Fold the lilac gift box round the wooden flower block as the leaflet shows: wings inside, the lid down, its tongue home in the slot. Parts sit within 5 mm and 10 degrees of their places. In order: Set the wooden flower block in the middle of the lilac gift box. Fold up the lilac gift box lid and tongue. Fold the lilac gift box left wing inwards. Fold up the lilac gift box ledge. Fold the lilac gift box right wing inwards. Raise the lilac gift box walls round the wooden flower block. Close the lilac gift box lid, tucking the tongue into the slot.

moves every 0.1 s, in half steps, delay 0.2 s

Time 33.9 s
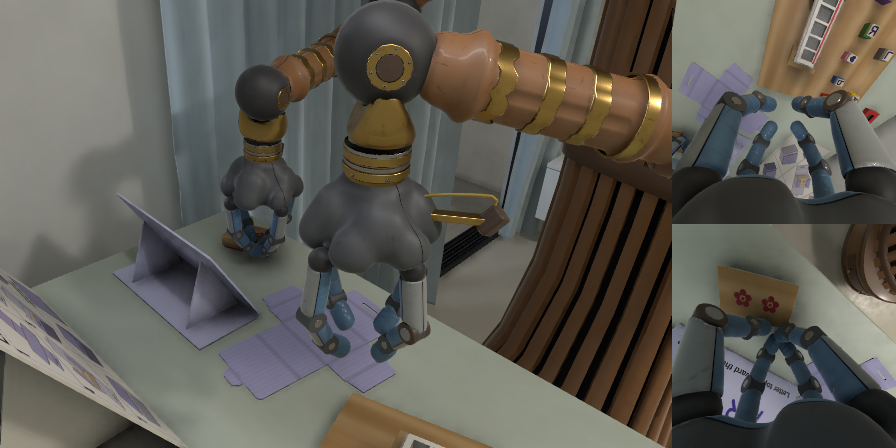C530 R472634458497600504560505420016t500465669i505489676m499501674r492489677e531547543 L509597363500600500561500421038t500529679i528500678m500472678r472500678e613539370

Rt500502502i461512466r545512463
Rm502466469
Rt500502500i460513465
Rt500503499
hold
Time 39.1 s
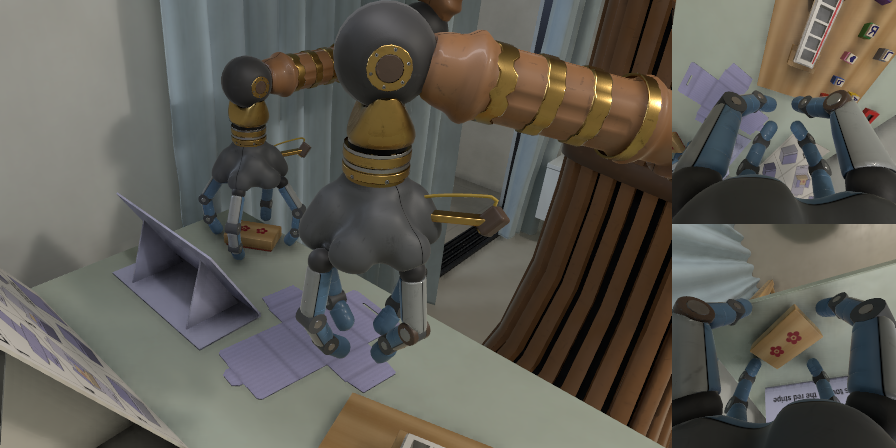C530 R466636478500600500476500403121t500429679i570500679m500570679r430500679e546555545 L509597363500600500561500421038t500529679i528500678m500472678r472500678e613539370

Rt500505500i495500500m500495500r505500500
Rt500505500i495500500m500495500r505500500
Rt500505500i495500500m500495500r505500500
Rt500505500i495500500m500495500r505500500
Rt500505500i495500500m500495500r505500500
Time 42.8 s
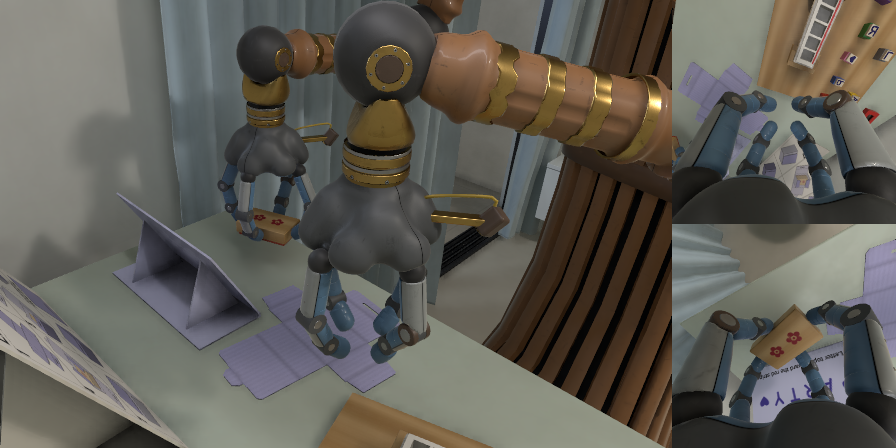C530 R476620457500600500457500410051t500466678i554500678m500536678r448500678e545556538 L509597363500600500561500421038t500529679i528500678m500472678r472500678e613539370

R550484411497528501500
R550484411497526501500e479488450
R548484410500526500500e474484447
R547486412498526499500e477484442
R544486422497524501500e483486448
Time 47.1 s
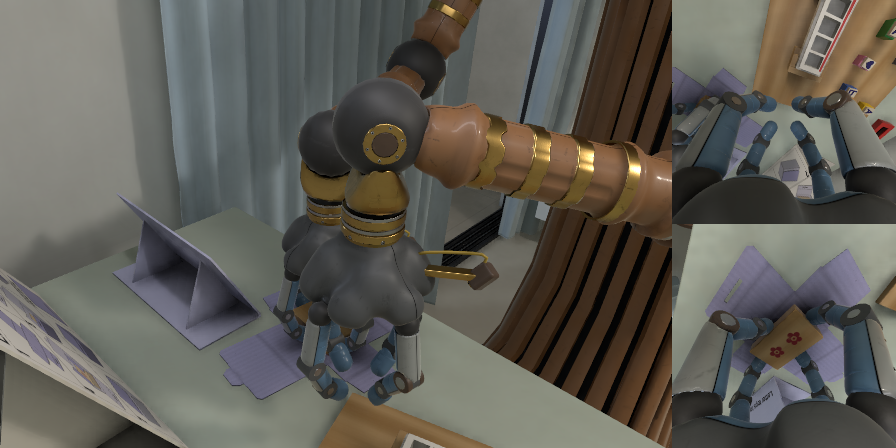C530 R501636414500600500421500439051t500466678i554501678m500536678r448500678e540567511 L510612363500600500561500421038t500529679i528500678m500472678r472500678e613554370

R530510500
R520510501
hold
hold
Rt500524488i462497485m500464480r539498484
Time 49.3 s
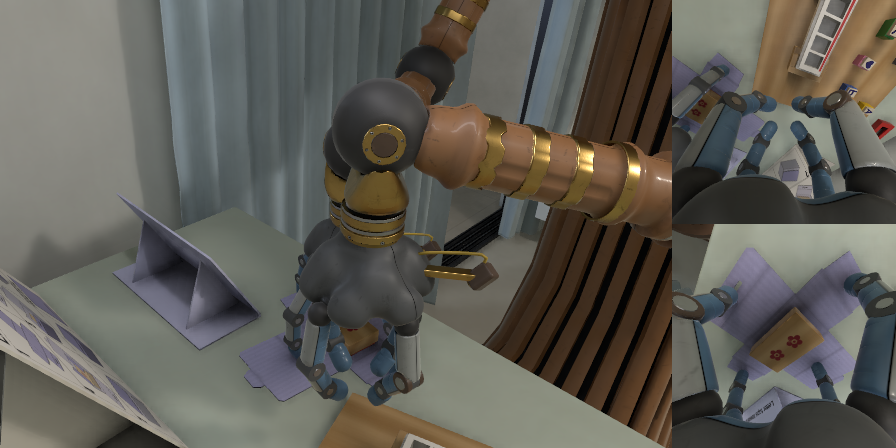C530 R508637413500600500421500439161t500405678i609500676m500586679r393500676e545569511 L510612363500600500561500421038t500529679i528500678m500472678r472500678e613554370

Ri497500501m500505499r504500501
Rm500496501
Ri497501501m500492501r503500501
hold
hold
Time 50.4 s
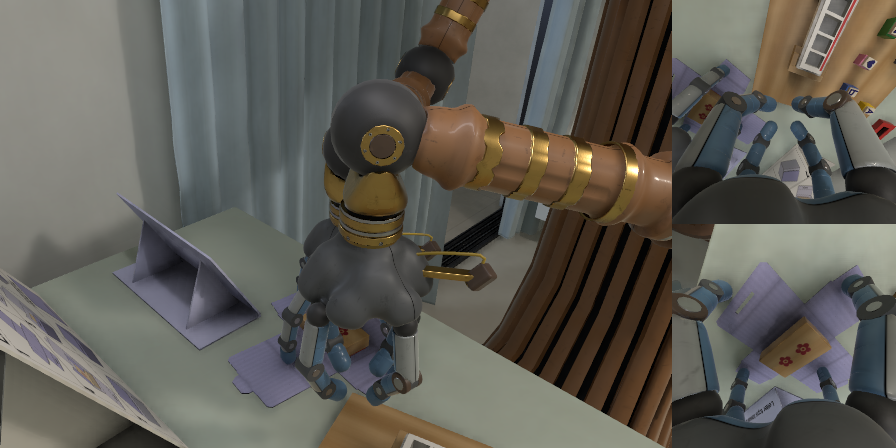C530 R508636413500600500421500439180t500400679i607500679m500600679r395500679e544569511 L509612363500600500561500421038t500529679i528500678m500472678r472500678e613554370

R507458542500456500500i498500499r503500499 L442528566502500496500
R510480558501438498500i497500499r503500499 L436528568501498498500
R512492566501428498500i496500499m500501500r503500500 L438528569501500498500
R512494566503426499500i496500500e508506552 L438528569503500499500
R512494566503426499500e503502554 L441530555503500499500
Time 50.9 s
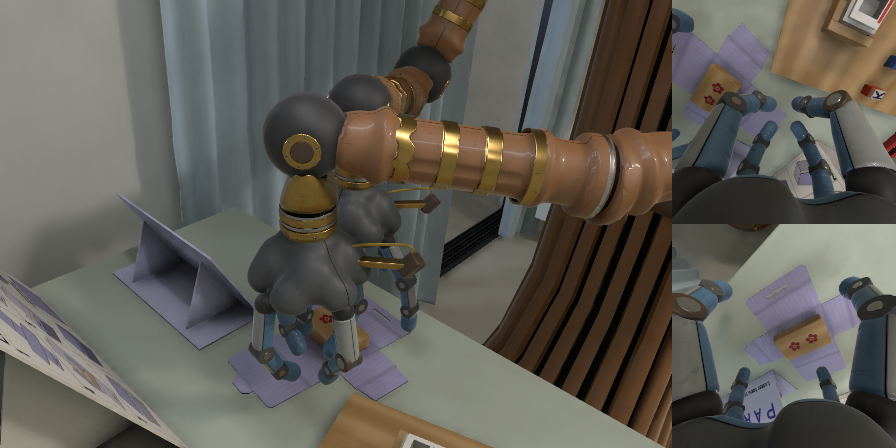C530 R509626421500600499445499417179t500400679i604500679m500599678r398500678e545571519 L494620378504600502561499421038t500529679i528500678m500472678r472500678e597548377

R510494567503428499500e499500556 L446534537
R511496565503428499500e496498559 L458532514
R512496563503430499500e485490562 L472526497501500503500
R511496556503440499500 L487514491
R509496546503452499500
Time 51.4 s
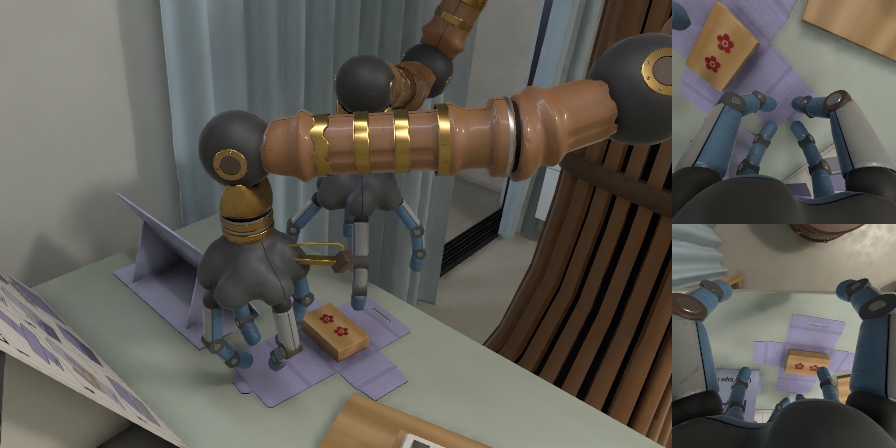C530 R511624439500600499511499401180t500400679i600500679m500600679r400500679e549572535 L479629391507600504561499421038t500529679i528500678m500472678r472500678e577537389

R508510527504470497500 L504500497
R504524509506488497500
R502532501509498496500
R503530499508500498500
R502518501
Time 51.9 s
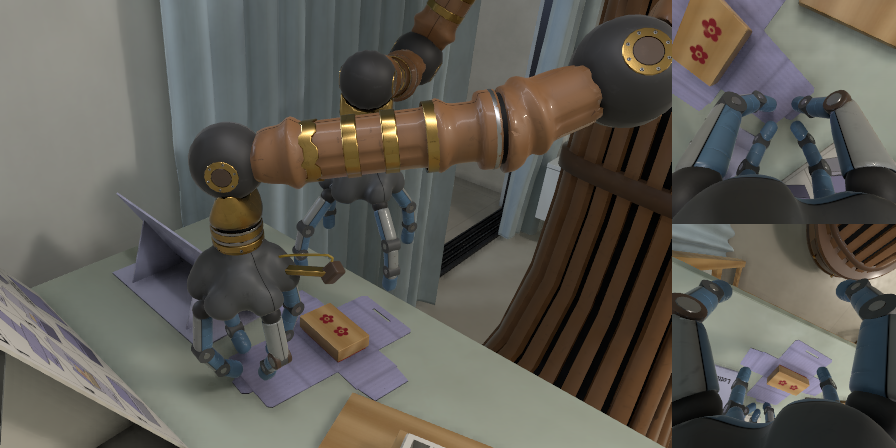C530 R513626448500600501547501411180t500400679i600500679m500600679r400500679e545570546 L477631390506600504561500421038t500529679i528500678m500472678r472500678e574534391

hold
hold
hold
R503498499
hold
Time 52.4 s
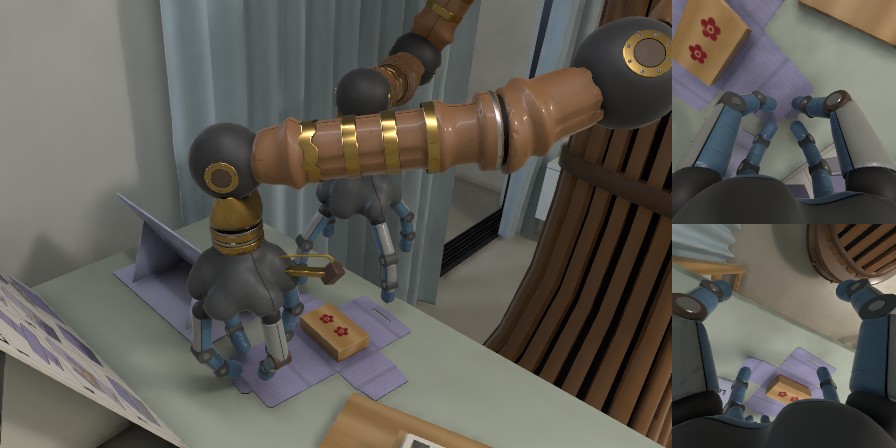C530 R513630449502600505547503412180t500400679i600500679m500600679r400500679e544569544 L477631390505600504561500421038t500529679i528500678m500472678r472500678e575535391

R504498497
R505498496
hold
hold
R496506495 L497500494
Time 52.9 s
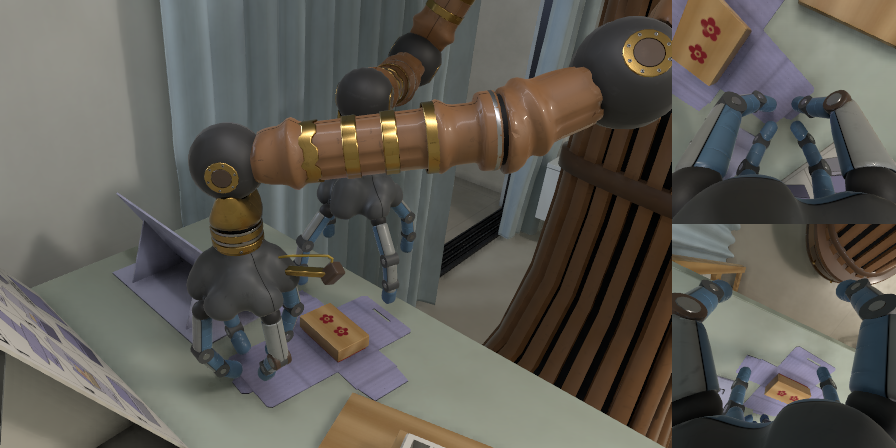C530 R513630448502600505547503412180t500400679i600500679m500600679r400500679e544570543 L477631390505600504561500421038t500529679i528500678m500472678r472500678e575535391

R490512490 L489502487
R487516486 L486508488
R487514486 L493514492
R495514493500500500500 L501518498
R501516498 L506518501
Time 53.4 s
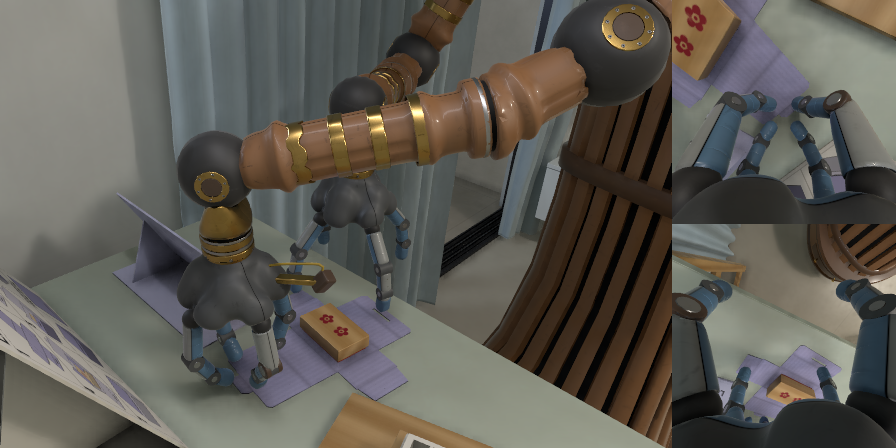C530 R511633446502600505546504412180t500400679i600500679m500600679r400500679e543569541 L474633388506600504561500421038t500529679i528500678m500472678r472500678e570530394

R504514500502500501500 L508514502
R503512499504502500500 L509508500
R501516498508502498500 L509506500
R501522498508500498500 L509506500
Lm500499501
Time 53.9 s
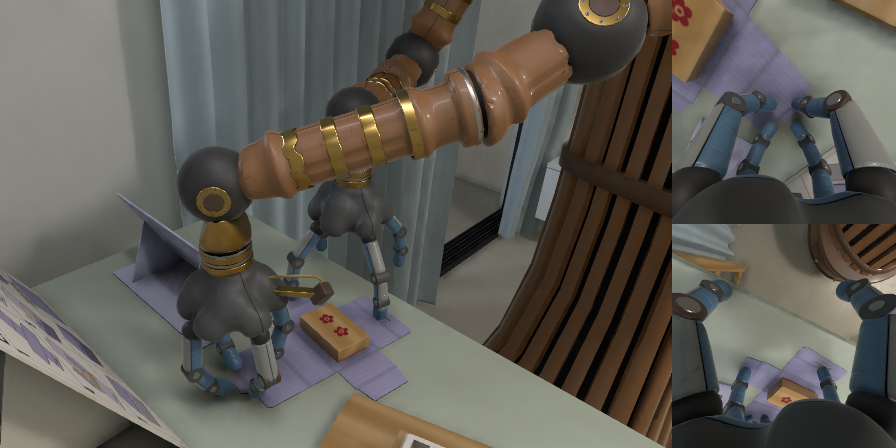C530 R510636445502600506546504411180t500400679i600500679m501600678r400500678e542569539 L474637387505600504561500421037t500528678i528500678m500472678r472500678e565526399

R504522502511500497500m498500501r500501501
Rm497501501 Lt500501501
Lm501499501
Rr499502501
R504522502m496501501 L512506504m501498501
R504524502m496502501r499503501 L517506507
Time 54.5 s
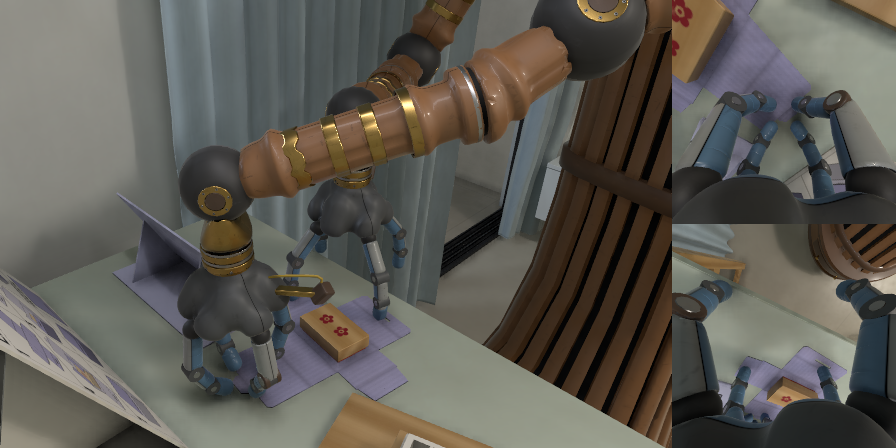C530 R509636444501600504546503411179t500400679i600500679m502599679r401499678e543569540 L474637387505600504561500421037t500528679i528500678m500472678r472500678e565525400

L520506509
Rm495502500r498503501 L518506509
L514506508t500502501
Rm494503500r498504500 L512504504
Rm494503500 Lm502497502
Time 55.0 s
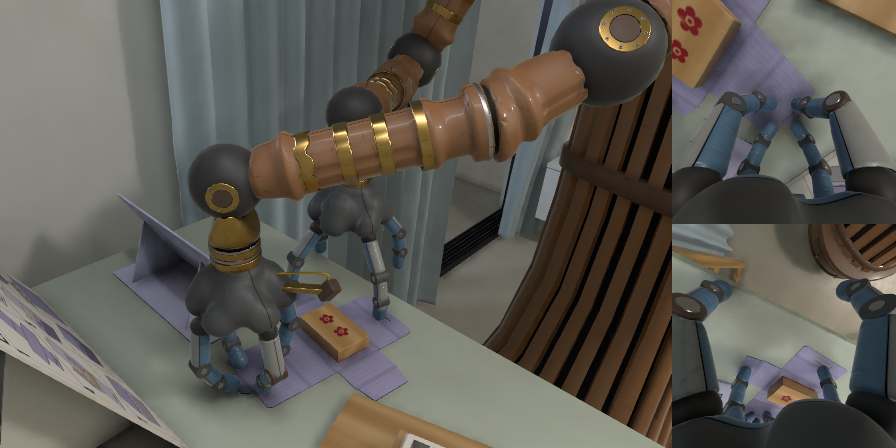C530 R509636444501600503546502411179t500400679i600500679m502599679r401499679e543569540 L476637389505600503561500421036t500528679i528500678m499472678r472500678e570531396

Rr497504500 Lm502497502
Rm493503500 Lt500503501
Rr497504500 Lr502500499
Rr497505500 Lm503497501r503500499
Rm493503499 L510504503m503496501
Rr497505499 L513504505r504500499
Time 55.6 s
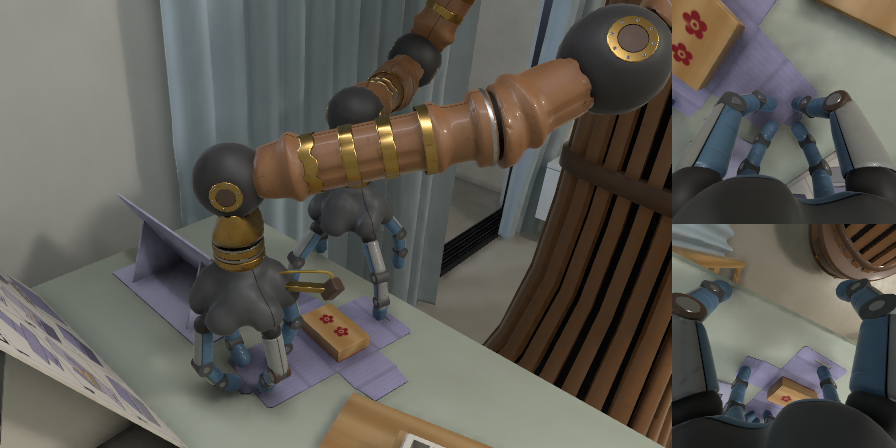C530 R510636445501600503546502411179t500400679i600500679m501599679r401499679e543569540 L477637389505600504561500421037t500529679i528500678m499472679r469500679e572533395

Rm493503499 L513504505500500500500m502497501
L510506503496500503500t500500501r507501498
Rr496506499 L510506503495500504500t500499500m499501500
Rm495501501r496506500 L510504503495500504500t500498499r509501497
Rm495500501 L510504503498500504500m498502500
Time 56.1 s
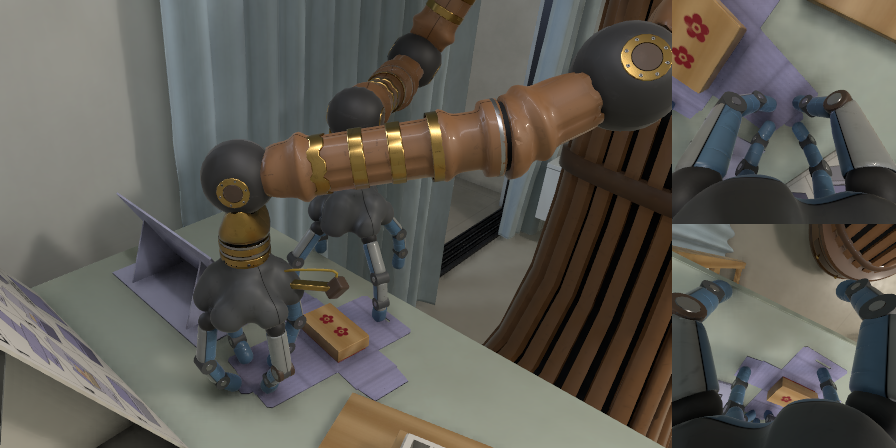C530 R510636444501600504546503411181t500400679i600500679m499601678r401499678e543569540 L477636390502600501561500421042t500531680i528500678m502469679r467500681e575536393

L508504502498500504500r511501496
Rm496499501 L508504502496500503500m499502499r512501495
Rr496506500 L508504502495500504500r513500494
R502524501 L508504502495500504500m498502499r514500494
Rm496499501 L508502502498500504500m499501500r515500493
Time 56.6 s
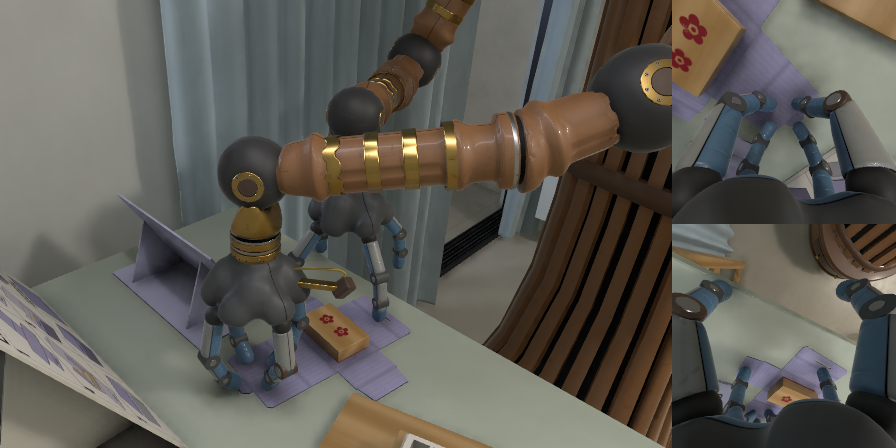C530 R509636445501600504546503411181t500400679i600500679m499601679r401500679e543569540 L478636390498600498561500421039t500529679i528500678m501470679r466500681e580541391

Rm496498501 L508502502498500504500i501500501r516501493
L508502502495500504500m501499500r517501492e514510491
Rr498504500 L510502503494500506500r517501492
Rr499504500 L510502503494500508500r518501492
Rm496498501 L511504506494500508500i501501501r518501492
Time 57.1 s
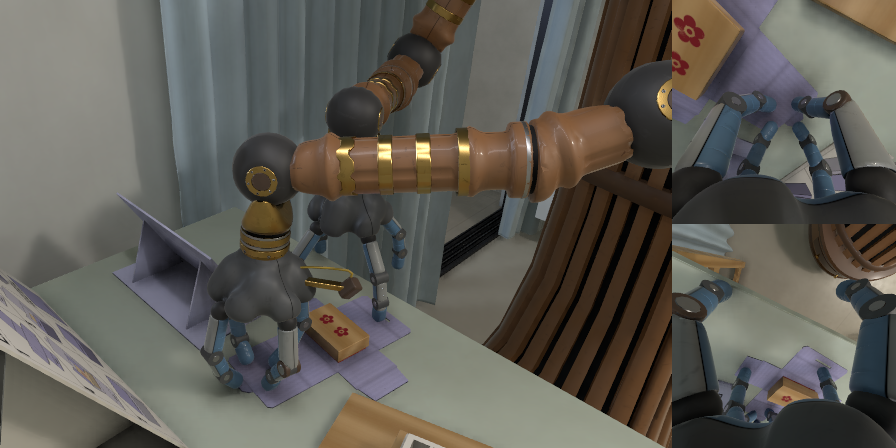C530 R509636444501600503546502411181t500400679i600500679m500601679r398501679e543569540 L478636390492600494561500421037t500529679i528500678m500472679r467500680e585545389

Rm496497501 L512504507494500508500
Rr500503500 L512504507494500506500r517501492
hold
Rr501503500 L502504496508500489500
L489498487517500477500i501500500r501501500
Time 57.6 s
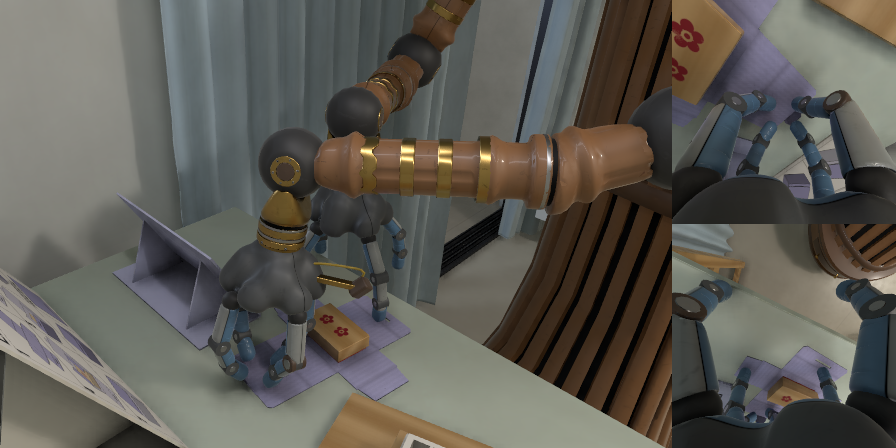C530 R509637444501600503546502411181t500400679i600500679m500601679r398501678e543569540 L479635391484598487561500421038t500529679i529500679m500471679r476500676e592550387

Rm496496501r502502501 L484496487517500477500r490500505
Rr503502501 L488498493512500486500r487499506
Rr503502502 L493500492507500490500
L496500491507500490500r494499503
L492502489507500490500r495500502
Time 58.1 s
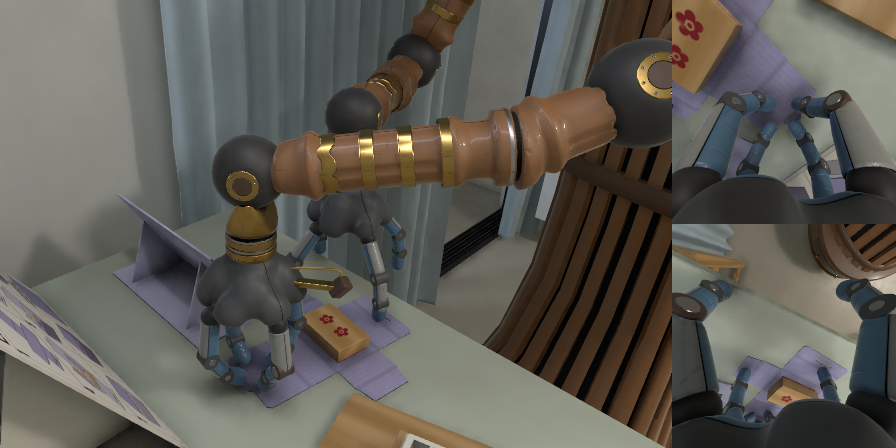C530 R509637444501600503546502411181t500400679i600500679m500601678r399501678e543569540 L477636389499600499561499421038t500528679i529500679m500471679r476500677e579540390

Rm496496502r504502502 L493502492507500490500r496500502
L498500499506500494500r498500501
L506500506r500501500
Rm496495502r504502502 L512498507r501500500
Rr505502502 L514492503
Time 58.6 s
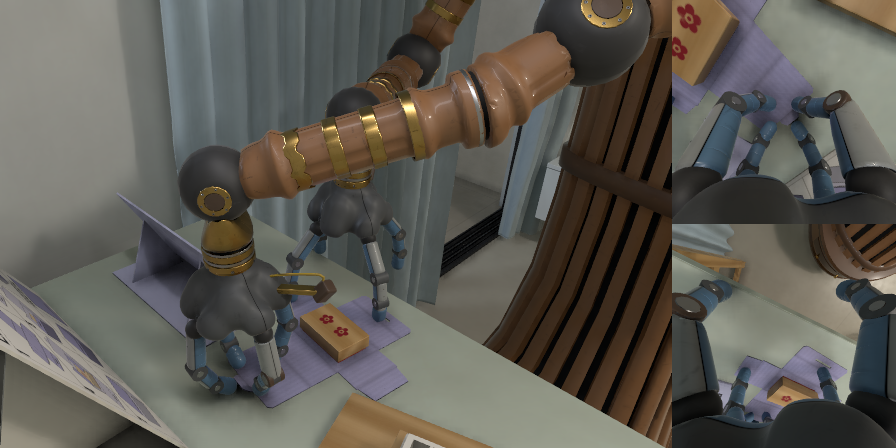C530 R509637444501600503547502412181t500400679i600500679m500601678r399501678e543569540 L475636388507600505561500421038t500528679i529500679m500471678r470500679e566527399

L514490503
Rr505502502 L514492508
L515496510r503501499
Rr506502502 L516498509
L514500508r503501498
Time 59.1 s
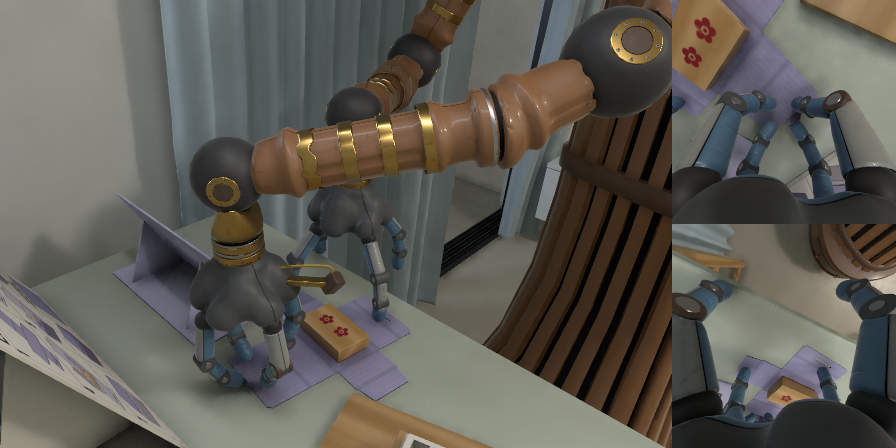C530 R509636444501600503546502411180t500400679i600500679m500600679r399500679e543569540 L478635390507600505561500421038t500529679i529500679m500471678r469500680e572533394

Rm496495502 L512504507r503501498
L511504506r503501498
Rr507502502 L509504505r503501499
L510506503501500498500
Rm495494502 L508508502502500496500r505501498
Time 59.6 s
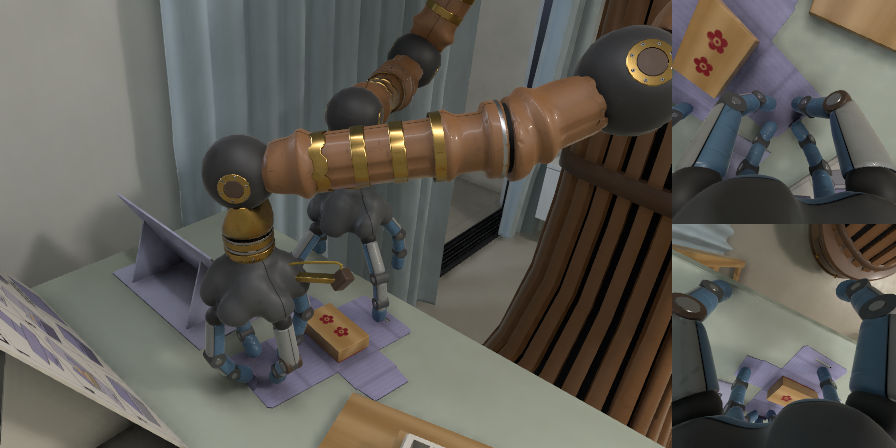C530 R509636444501600503547502412180t500400679i600500679m500600679r399500679e543569540 L480635392507600504561500421038t500529679i529500679m500471678r470500679e576537392

L504508502505500496500
Rr508502502 L502508501505500496500
L501504498r502499500
L502496496500500500500r501499501
L496496491500500500500r500499502
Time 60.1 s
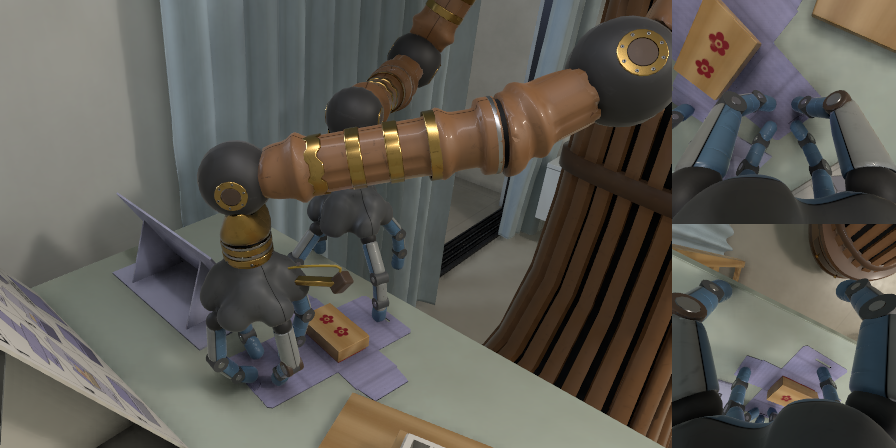C530 R509636444501600503547502412180t500400679i600500679m500600679r399500679e543569540 L481636392509599507561500421038t500529679i529500679m500471678r474501677e574535393

Rr508502502 L489498487502500496500r499499502
L489498492504500493500r497499502
Rr509502502 L493498496r496500502
Rm495494502 L500500500501500498500r495500502
L505500498
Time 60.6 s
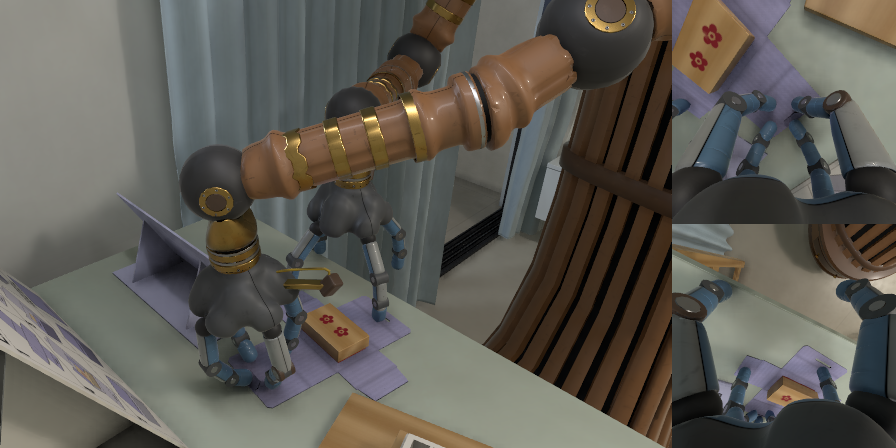C530 R509636444501600503547502412180t500400679i600500679m500600679r399500678e543569540 L479636391512599508561499421038t500529679i529500679m500471678r476500678e566527399

hold
Rm495493502r509502502 L505498498
Rr510502503 Lr498500500
hold
hold
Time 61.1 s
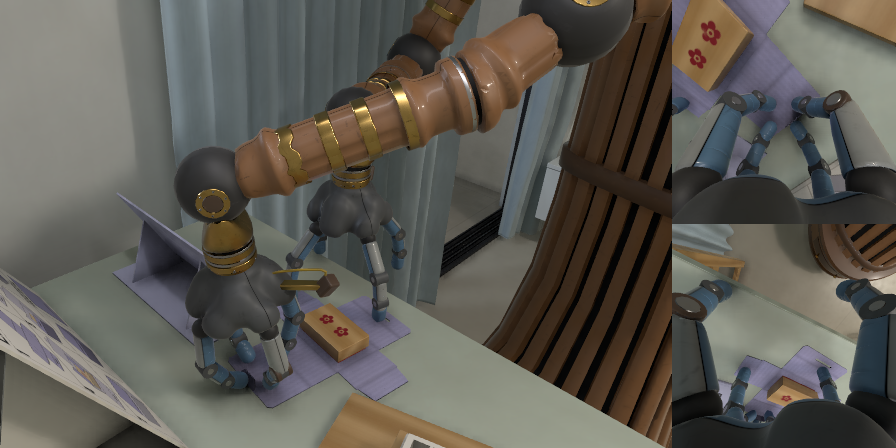C530 R509637444501600503547502412180t500400679i600500679m500600679r399500678e543569540 L478636390512599509561499421038t500529679i529500679m500471678r472500679e562522403

hold
hold
Rr511502503
Rm494493502
R504522505e478498473 Le515522481
Re477506472 Le524538468
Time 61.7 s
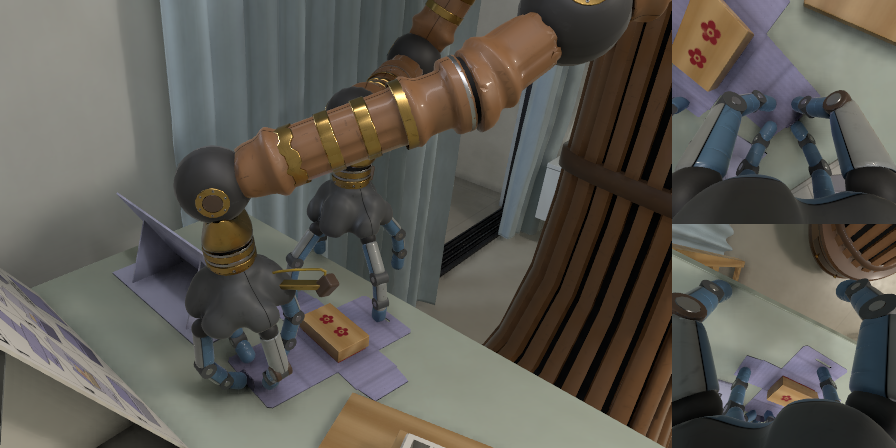C530 R509637444501600503547502412180t500400679i600500679m500600679r399500678e543569540 L478636390512599509561499421038t500529679i529500679m500471678r471500679e562522403

Re474510472 Lr501500500e522540468
Rr512502503e474512472 Le514534478
Re474512472 Le511532483
Re474510472 Lr501501500e506524489
Rm494492502
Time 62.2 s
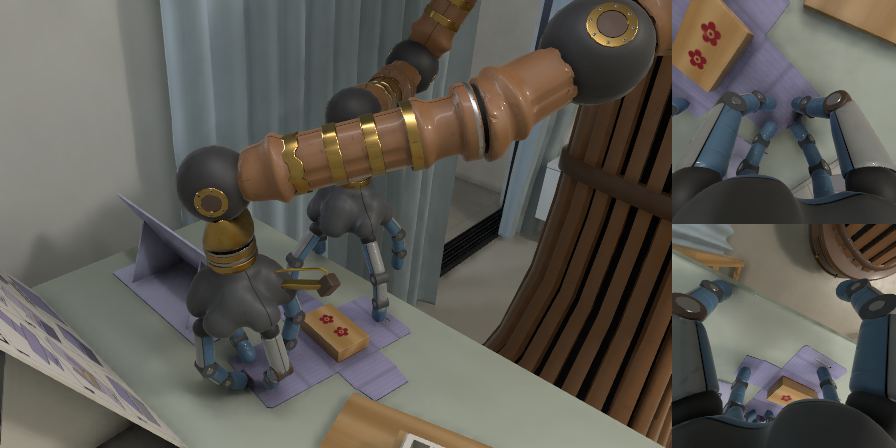C530 R509637444501600503547502412180t500400679i600500679m500600679r399500679e542573540 L478636390512599508561499421038t500529679i529500679m500471678r470499679e568532396

Le496502503
Rr512503503
hold
Rr513503503 Lr502500499
R506524506
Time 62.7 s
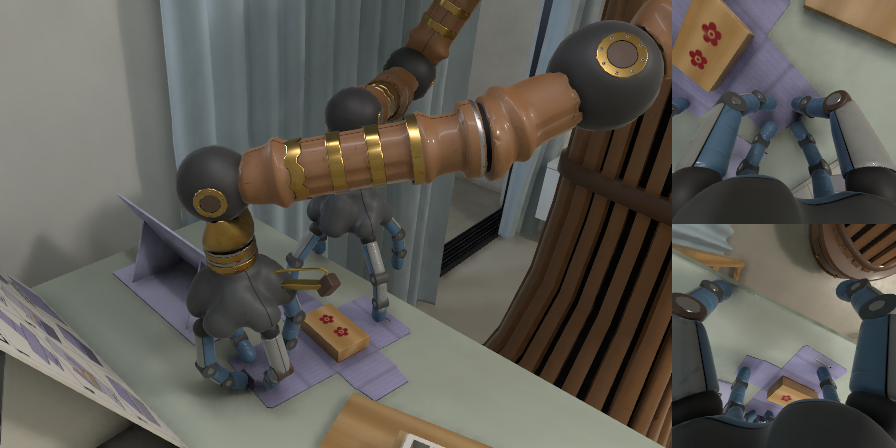C530 R509636444501600503547502412180t500400679i600500679m500600679r399500679e541576540 L478636390512599509561499421038t500529679i529500679m500471678r470500679e569537393

hold
L504500500503500499500
L505502498505500498500
L509502500
Rr514503504 L513500505501500498500r501501500
